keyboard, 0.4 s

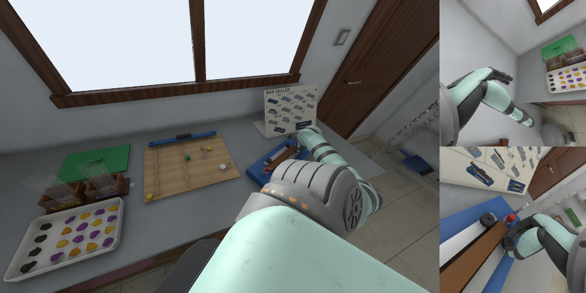R 457 576 544, -1 100 0, 70 0 71, 18, tips 9 24 104, 20 54 105, 5 55 105. L -492 106 -113, 0 100 0, 79 0 -62, 81, tips 13 10 103, 18 -89 104, 3 -90 105. Base. Head -52 44. Camera 1450, 3 72 70, 100 -4 0

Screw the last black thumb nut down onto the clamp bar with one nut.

R> e8 x15 thumb 3 1 -1 middle 0 -1 0
